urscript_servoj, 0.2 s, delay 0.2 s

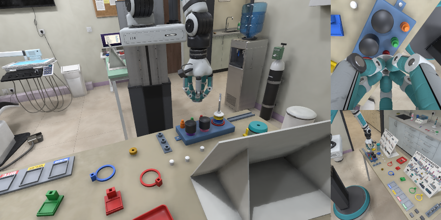R joints -24 37 119 0 24 -144, 466 183 1035, 0 0 -100, -98 21 0, 11, tips 0 -15 146, 13 -5 145, 8 10 145, -8 11 146, -13 -4 145. Torso joints 914. Base. Camera 1064 8 1319, -87 7 -48, 12 99 -7
servoj([-0.4226, 0.6427, 2.0766, -0.0023, 0.4221, -2.5092])
rq_move(237)
set_thumb([0.000, -0.015, 0.146])
set_index([0.013, -0.005, 0.145])
set_middle([0.008, 0.010, 0.145])
set_ring([-0.008, 0.011, 0.146])
set_little([-0.013, -0.004, 0.145])
set_torso([0.914])
set_base([0.000, 0.000, 0.0000])

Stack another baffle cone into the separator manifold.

servoj([-0.5984, 0.6312, 1.9757, 0.0060, 0.5360, -2.5219])
rq_move(255)
set_thumb([0.000, -0.005, 0.141])
set_index([0.002, 0.000, 0.138])
set_middle([0.002, 0.001, 0.139])
set_ring([0.000, 0.000, 0.138])
set_little([0.000, 0.000, 0.138])
set_base([0.000, 0.000, 0.0001])
